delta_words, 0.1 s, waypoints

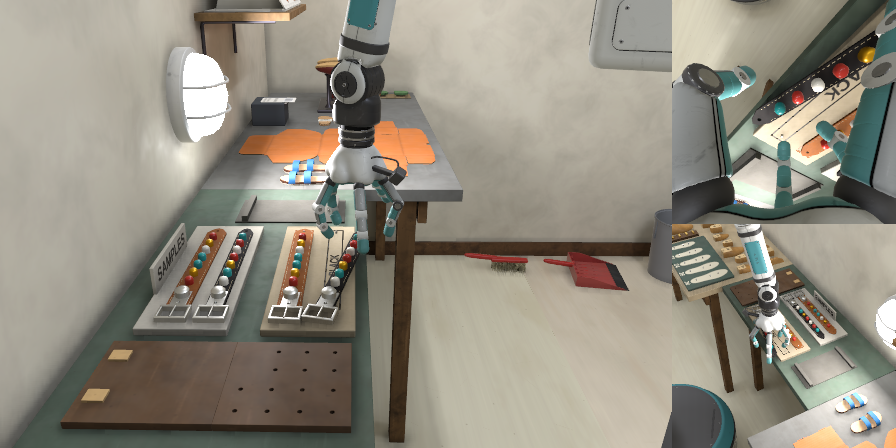R 31 400 912, 0 100 0, -97 0 24, 89, tips 0 -58 147, 113 -37 129, 29 40 147, -29 40 147, -113 -37 129. Base. Camera 437, 0 40 92, 100 1 0

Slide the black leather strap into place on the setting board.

R down 8 close 25t500511500i500500500m491487500r509487500l500501500 B500500500
